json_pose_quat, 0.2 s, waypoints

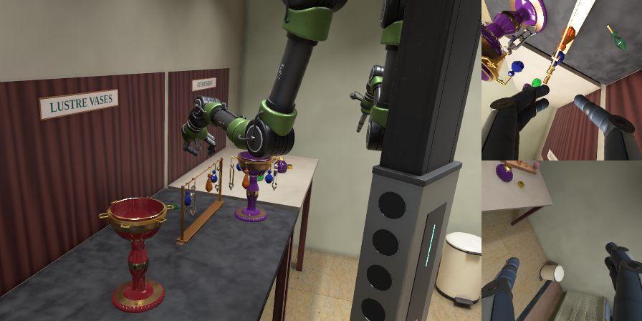R 346 -598 1173, 46 -74 -50, 0 -56 83, 126, tips 0 -75 146, 12 74 147, -12 74 147. L 649 52 1029, 31 -58 -75, 66 70 -27, 37, tips 0 28 145, 12 -27 146, -12 -27 147. Base. Camera -439 933 1395, 68 -68 -27, -69 -72 6
{"right": {"position": [0.346, -0.598, 1.173], "rotation": [0.456, 0.858, 0.109, 0.210], "gripper": 0.126, "thumb": [0.000, -0.075, 0.146], "index": [0.012, 0.074, 0.147], "middle": [-0.012, 0.074, 0.147]}, "left": {"position": [0.649, 0.052, 1.029], "rotation": [0.261, 0.305, 0.884, -0.240], "gripper": 0.037, "thumb": [0.000, 0.028, 0.145], "index": [0.012, -0.027, 0.146], "middle": [-0.012, -0.027, 0.147]}, "base": [0.000, 0.000, 0.000]}

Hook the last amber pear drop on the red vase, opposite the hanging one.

{"right": {"rotation": [0.456, 0.858, 0.109, 0.211]}, "left": {"position": [0.638, 0.047, 1.022], "rotation": [0.177, 0.383, 0.892, -0.159], "thumb": [0.000, 0.027, 0.145], "middle": [-0.012, -0.028, 0.147]}}
